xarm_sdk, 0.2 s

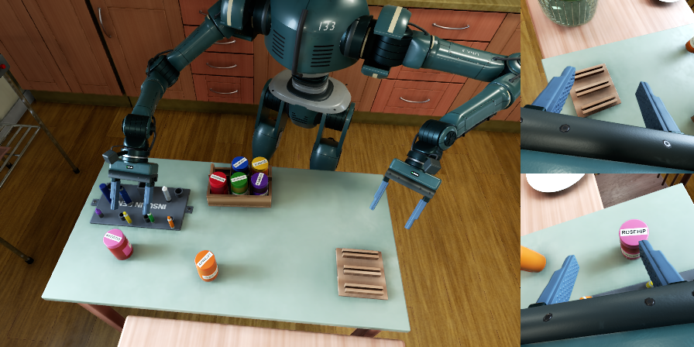R 664 -242 162, 71 20 -67, 26 -96 -1, 76. L 443 366 230, 75 -14 -64, -18 -98 0, 76. Base. Camera 934 245 909, -55 -24 -80, -42 91 1
right.set_servo_cartesian([664.4, -242.3, 162.4, -179.3, -47.8, 14.8])
right.set_gripper_position(584)
left.set_servo_cartesian([443.1, 365.6, 230.0, -179.9, -49.8, -10.4])
left.set_gripper_position(591)
base.move(0.0, 0.0, 0.0)

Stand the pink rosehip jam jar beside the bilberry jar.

right.set_servo_cartesian([704.0, -265.5, 145.3, -179.9, -48.4, 7.7])
left.set_servo_cartesian([443.0, 365.6, 230.2, -179.9, -49.9, -10.4])
base.move(-0.1, -0.2, 0.0)
